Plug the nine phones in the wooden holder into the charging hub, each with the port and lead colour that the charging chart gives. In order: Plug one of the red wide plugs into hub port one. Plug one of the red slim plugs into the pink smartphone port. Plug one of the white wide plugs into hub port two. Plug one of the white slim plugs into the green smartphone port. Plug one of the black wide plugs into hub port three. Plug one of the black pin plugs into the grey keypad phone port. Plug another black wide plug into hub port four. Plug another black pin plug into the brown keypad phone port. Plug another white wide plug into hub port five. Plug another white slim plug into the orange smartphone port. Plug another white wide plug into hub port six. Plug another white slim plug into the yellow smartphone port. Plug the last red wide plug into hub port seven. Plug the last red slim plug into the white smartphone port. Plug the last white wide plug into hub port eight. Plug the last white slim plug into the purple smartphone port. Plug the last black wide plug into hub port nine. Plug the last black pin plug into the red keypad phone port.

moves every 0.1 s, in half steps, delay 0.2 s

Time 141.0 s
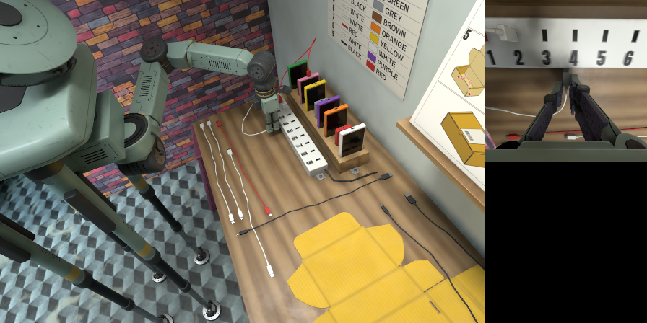C548 R490687454499600500530500405011e406620484

R517480504
R519480507
R522484507
R522488507
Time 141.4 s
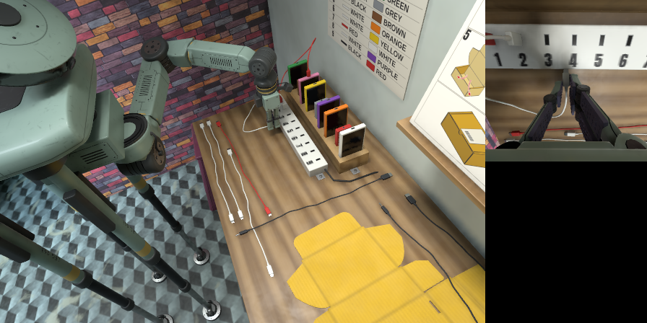C548 R492684455499600500530500405012e407618483

R521492506500500497500
R518494506
R512496505
R505496503502502499490
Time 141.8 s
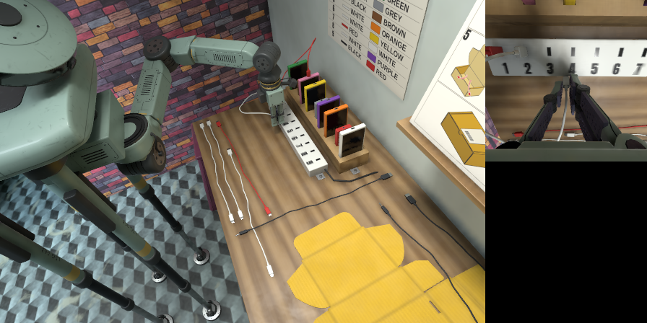C548 R496682456500600500530500405012e410618483

R497482500502504499500
R492464496500510497500
R488448495500532500500
R488440495500558500500
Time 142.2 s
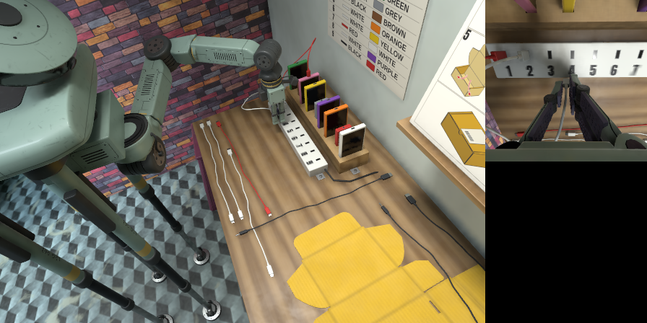C548 R496678456501600500527500404011e409616482

R489434496500576500500
R490432498500584500500
R490430498501586502500
R492430496501590502500
